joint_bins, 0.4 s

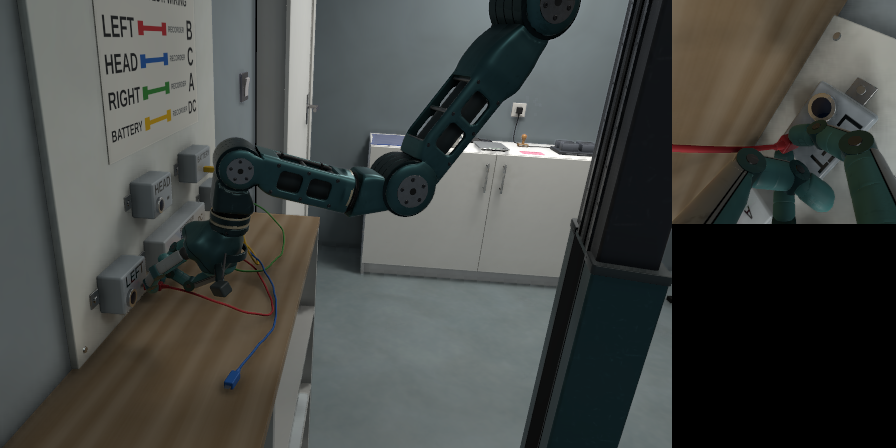R joints -34 29 77 -3 -98 20, 577 286 71, 73 17 -66, 65 15 75, 22, tips 0 29 106, 12 7 149, -12 7 149. Torso joints 787. Base. Camera 128 901 455, 25 -91 -35, -96 -28 6

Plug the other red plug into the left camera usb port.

129 130 125 128 129 127 12 128 128 128 128 128 128 128 128 128 128 128 128 128
